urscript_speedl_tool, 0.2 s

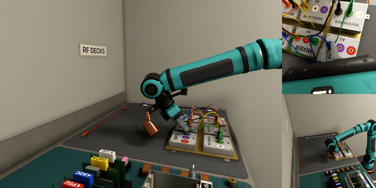R 179 281 703, 60 80 6, 10 0 -99, 12. Base. Camera 342, 0 19 98, 100 1 0

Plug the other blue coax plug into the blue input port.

speedl(in_tool([-0.013, 0.000, 0.031, 0.00, 0.00, 0.00]), a=5)
rq_move(254)
set_base([0.000, 0.000, 0.00])
